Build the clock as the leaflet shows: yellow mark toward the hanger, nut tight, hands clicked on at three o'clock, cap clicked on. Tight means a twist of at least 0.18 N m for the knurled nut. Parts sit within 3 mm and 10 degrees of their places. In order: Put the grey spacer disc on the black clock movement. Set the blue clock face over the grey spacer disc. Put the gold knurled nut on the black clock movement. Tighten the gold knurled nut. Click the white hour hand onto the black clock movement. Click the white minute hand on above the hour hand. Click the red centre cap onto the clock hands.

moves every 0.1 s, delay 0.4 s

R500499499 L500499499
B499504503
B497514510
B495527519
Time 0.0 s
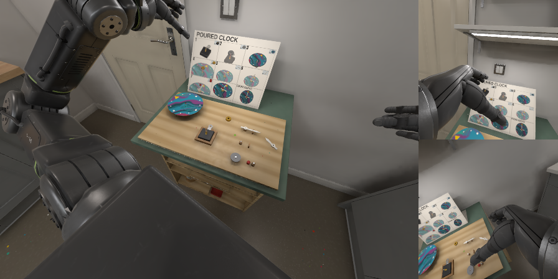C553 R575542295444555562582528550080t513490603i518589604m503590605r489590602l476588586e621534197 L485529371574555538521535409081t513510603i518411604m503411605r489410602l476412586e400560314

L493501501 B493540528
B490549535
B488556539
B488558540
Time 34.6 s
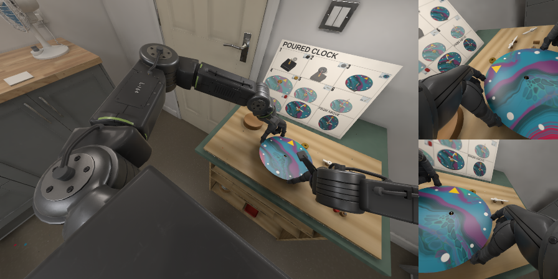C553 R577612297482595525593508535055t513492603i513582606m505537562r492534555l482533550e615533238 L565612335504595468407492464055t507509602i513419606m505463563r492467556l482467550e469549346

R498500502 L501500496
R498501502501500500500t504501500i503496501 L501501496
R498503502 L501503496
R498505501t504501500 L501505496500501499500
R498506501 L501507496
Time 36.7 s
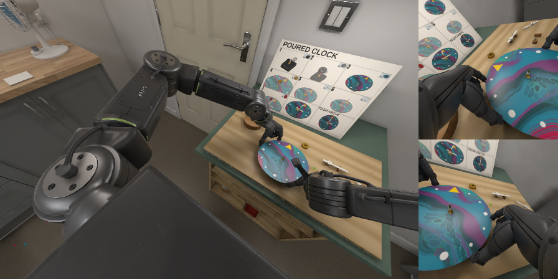C553 R577619296483595526594507534054t515492602i514581606m505537562r492534555l482533550e615537240 L565618336504595468406492465051t511507603i514424606m505463563r492467556l482467550e469553346

Li499493499
Ri500497500 Lt505499501i500489498
Li500490498
Lt506499501
R500499500500498500500 L499500498500498500500i500498499
R501499500 L499500498500497500500t506499500
R501499501501497500500 L498499497
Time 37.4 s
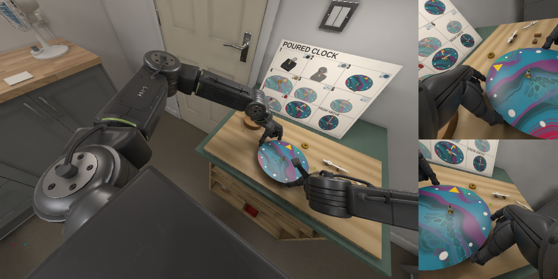C553 R577619296483595526594507534054t515492602i514580606m505537562r492534555l482533550e615537240 L565618336504595468406492466057t510508603i513412604m505463563r492467556l482467550e469553346

R501499501 L499499497500498500500
Ri500497501 L499499497500498500500
R500499500500499500500 L499500498
R500499499 L499500499
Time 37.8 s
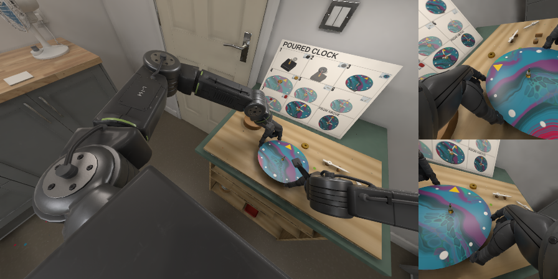C553 R577619296482595525593507536053t515492602i513580605m505537562r492534555l482533550e615537239 L564618336505595468407492464056t511507603i513415605m505463563r492467556l482467550e469553346

hold
R500500498i501497501 L500500500
R500500498
R501500498 L499500500
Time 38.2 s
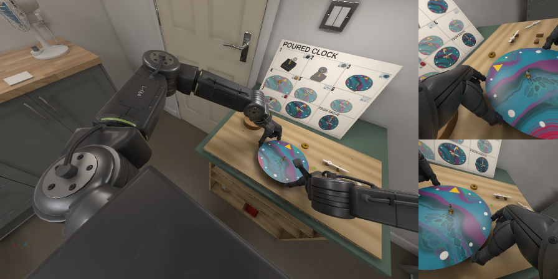C553 R578619296482595525592508537053t515492602i513580606m505537562r492534555l482533550e616537239 L564618336505595468408492463056t511507603i513415605m505463563r492467556l482467550e468553346

R501500498t502501500i502499500
R500500497i501500500 L499500500
R500500497i501502499 L499500500
Rt499500501 L499500500
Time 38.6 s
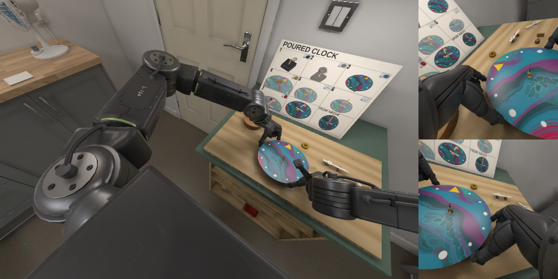C553 R578619296482595525592508537052t516492602i513578607m505537562r492534555l482533550e616537238 L564619337505595468408492463056t512507603i513415605m505463563r492467556l482467550e468553346

R501500497t496498501i499508498 L499500500
Rt496497501i499509498 L499500501
R501499496i499508498 L498499502
R501497494 L498497504t502500500e500497501
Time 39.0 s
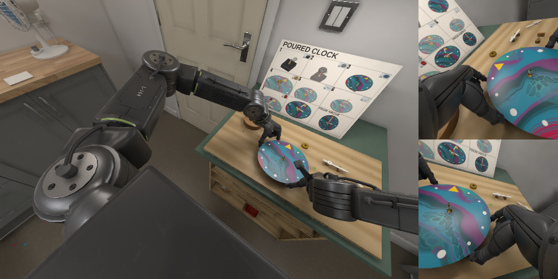C553 R578619295482595525592507538052t517493603i514579606m505537562r492534555l482533550e616537238 L564619337505595468408492462056t514507603i513415605m505463563r492467556l482467550e468553346

R502496494 L497496504
R501497495 L498497503t499502501
Lt497503501
Lt497503500
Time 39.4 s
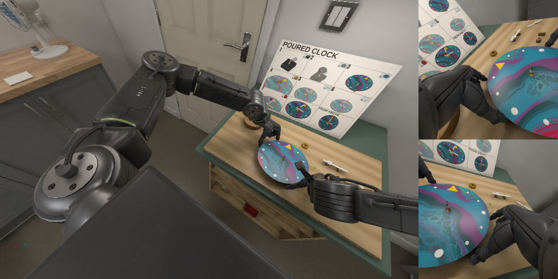C553 R578619294482595525592508538060t513490603i513588604m505537562r492534555l482533550e617537237 L563619338505595468408492462056t516507603i513414605m505463563r492467556l482467550e467553347

hold
hold
hold
hold
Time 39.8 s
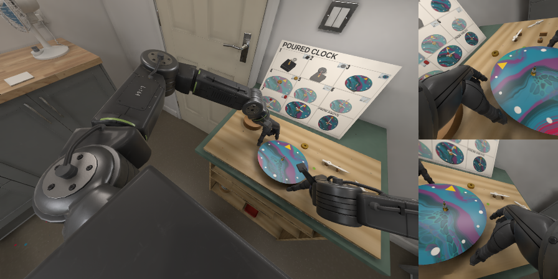C553 R579619293482595525592507538060t513490603i513589604m505537562r492534555l482533550e617537236 L563619339505595468408492462059t513510603i513414605m505463563r492467556l482467550e467552347

hold
R499500501
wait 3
R500499499
hold
hold
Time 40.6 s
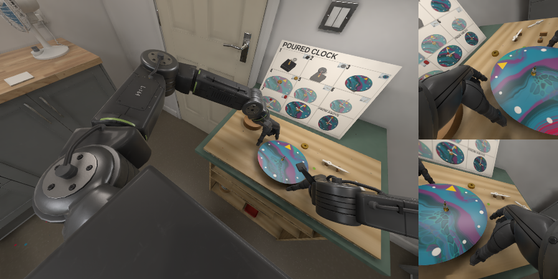C553 R579619294482595525592508538060t513490603i513589604m505537562r492534555l482533550e617537236 L563619339505595468408492462060t513511603i513414605m505463563r492467556l482467550e467552347

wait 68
R499490500 L499489499
R500480501500498500500 L498478500501501500500
R502472505500491497500e499479487 L492464502505506497500
R505471510501482493500t500502500i500494501e499476484 L484457504510513494500t500497501i500503501
R509473518501472490500t500507501i500487495e502484479 L469456509516520491500t500492501i500508496
R513476525501466489500t500510498i500483488e508498473 L457461514521526490500t500489498i500512491
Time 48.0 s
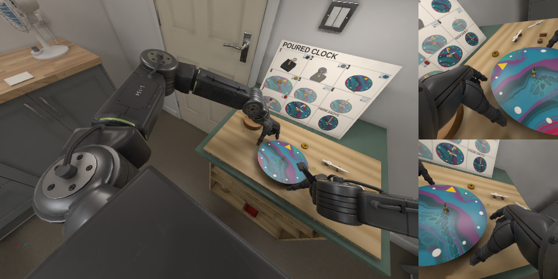C553 R579615294482595525592507539060t513490603i513589604m505537562r492534555l482533550e617535235 L562614339505595469408493463060t513511603i513414605m505463563r492467556l482467550e466551346

R517481531500462488500t500513492i500487487e510509475 L448469518525530490500t500489493i500510488
R519485535500460488500t499513487i500490492e509513481 L444478519527532492500t500488488i500509489
R521491537500459489500t500510488i500496497e505509491 L445487519527532495500t500490488i501510494
R521495538499458490500t500509493i500496500e502507500 L448494518525530497500t500488492i500510497
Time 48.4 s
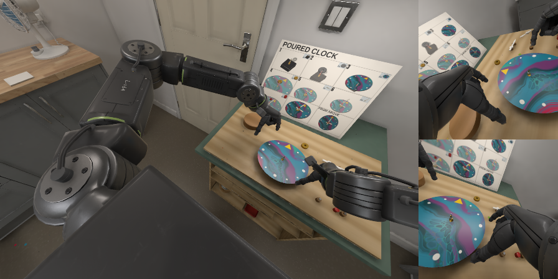C553 R582606301485597520575498566043t513498603i513572596m505537562r492534555l482533550e618529228 L552600343510599486401508486044t513501604i513426600m505463563r492467556l482467550e454546346

R522499538499458491500t500505500i501493499e499504509 L456499514522526499500t500490496i500502499
R522503538499458491500t500499500i500499500e498508516 L466503511519522500500t500495499i500502500
R522507537499459492500t500502499i500498499e497515524 L477505507514516501500t500497499i501507498m500500499r500499499l500500499
R521510537499460493500t500501498i499503500e498529527 L486507504509510501500t500503500i500502500m499500500r500499500l500500499
